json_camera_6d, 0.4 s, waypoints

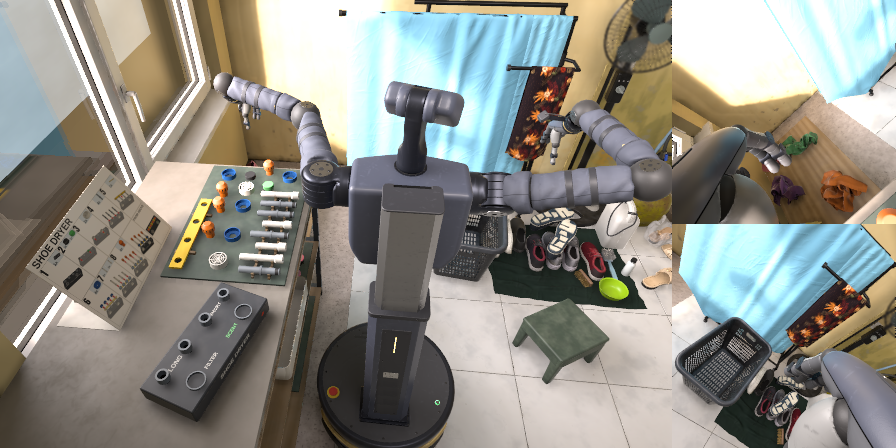R 682 -236 1452, 1 72 70, 11 -69 71, 96, tips 15 -12 123, 21 106 124, 4 106 125, -13 107 122, -28 104 102. L -316 -389 1709, 6 74 67, -28 66 -70, 60, tips 15 -9 124, 24 -84 126, 6 -85 125, -10 -40 67, -21 -39 60. Base. Camera 1113, -1 -72 -70
{"right": {"position": [0.682, -0.236, 1.452], "rotation": [-0.994, -0.065, 0.088, 0.108, -0.693, 0.713], "gripper": 0.096, "thumb": [0.015, -0.012, 0.123], "index": [0.021, 0.106, 0.124], "middle": [0.004, 0.106, 0.125], "ring": [-0.013, 0.107, 0.122], "little": [-0.028, 0.104, 0.102]}, "left": {"position": [-0.316, -0.389, 1.709], "rotation": [0.958, 0.151, -0.244, -0.281, 0.659, -0.698], "gripper": 0.060, "thumb": [0.015, -0.009, 0.124], "index": [0.024, -0.084, 0.126], "middle": [0.006, -0.085, 0.125], "ring": [-0.010, -0.040, 0.067], "little": [-0.021, -0.039, 0.060]}, "base": [0.000, 0.000, 0.000]}

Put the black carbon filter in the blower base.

{"right": {"position": [0.682, -0.236, 1.452], "rotation": [-0.994, -0.066, 0.088, 0.109, -0.694, 0.712], "gripper": 0.096, "thumb": [0.015, -0.012, 0.123], "index": [0.021, 0.106, 0.124], "middle": [0.004, 0.106, 0.125], "ring": [-0.013, 0.107, 0.122], "little": [-0.028, 0.104, 0.102]}, "left": {"position": [-0.326, -0.291, 1.721], "rotation": [0.922, 0.249, -0.298, -0.387, 0.645, -0.659], "gripper": 0.051, "thumb": [0.014, -0.011, 0.124], "index": [0.024, -0.083, 0.125], "middle": [0.006, -0.083, 0.125], "ring": [-0.010, -0.040, 0.066], "little": [-0.021, -0.039, 0.059]}, "base": [0.000, 0.000, 0.000]}
